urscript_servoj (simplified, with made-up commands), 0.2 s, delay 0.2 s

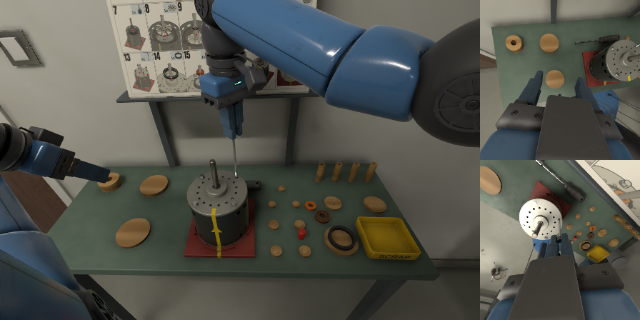R joints -40 37 68 -1 -105 0, 511 148 1063, 1 -1 -100, 64 -76 1, 9. L joints 48 4 103 33 -93 -64, 454 445 1026, 53 -22 -82, -39 -92 0, 66. Torso joints 844. Base. Camera 105 140 1314, 77 -1 -64, -5 -100 -5
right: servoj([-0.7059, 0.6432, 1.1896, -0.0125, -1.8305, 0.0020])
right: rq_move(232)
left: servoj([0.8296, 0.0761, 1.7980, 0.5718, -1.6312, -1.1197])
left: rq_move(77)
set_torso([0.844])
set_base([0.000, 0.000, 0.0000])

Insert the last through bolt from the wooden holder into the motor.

right: servoj([-0.7056, 0.6388, 1.1768, -0.0125, -1.8117, 0.0020])
right: rq_move(255)
left: servoj([0.8295, 0.0755, 1.7989, 0.5718, -1.6313, -1.1196])
